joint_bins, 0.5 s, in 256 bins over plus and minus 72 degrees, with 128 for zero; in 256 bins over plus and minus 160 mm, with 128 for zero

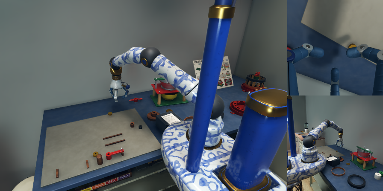R joints -35 56 -20 61 18 66 -75, 604 259 112, 0 0 -100, -3 100 0, 47, tips 0 -32 133, 27 16 132, -27 15 132. Torso joints 592. Base. Camera -415 500 686, 82 -34 -47, -39 -92 0

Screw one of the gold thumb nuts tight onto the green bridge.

125 141 136 113 123 127 113 85 128 128 128 128 128 128 128 128 128 128 128 128 128
